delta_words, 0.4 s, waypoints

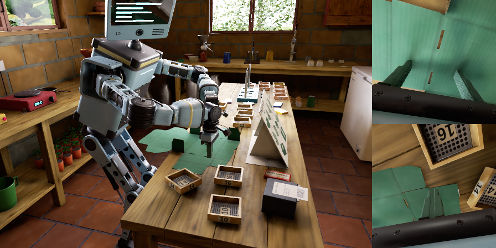R 98 574 1070, -1 100 1, -40 0 -91, 0. L 133 631 1419, 0 100 0, -39 0 -92, 90. Base. Camera 1406, -1 37 93, 100 2 0

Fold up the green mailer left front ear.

R right 16 down 51 near 11 tipaway 0 L down 5 away 1 tipaway 0 B500500500
